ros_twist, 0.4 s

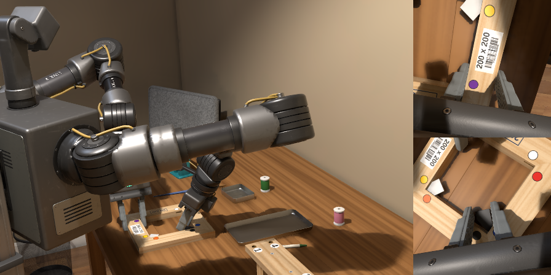R 366 -153 25, -17 45 -87, 94 35 0, 27. L 292 -35 16, -11 -23 -97, -90 44 0, 40. Base. Camera -569 -1215 730, 66 68 -32, 70 -71 -6

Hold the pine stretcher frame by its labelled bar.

right_twist: {linear: {x: -0.013, y: 0.020, z: -0.004}, angular: {x: 0.00, y: 0.00, z: 0.14}}
right_gripper: {position: 0.027}
left_twist: {linear: {x: 0.000, y: 0.000, z: 0.000}, angular: {x: 0.00, y: 0.00, z: 0.00}}
left_gripper: {position: 0.030}
cmd_vel: {linear: {x: 0.000, y: 0.000}, angular: {z: 0.000}}
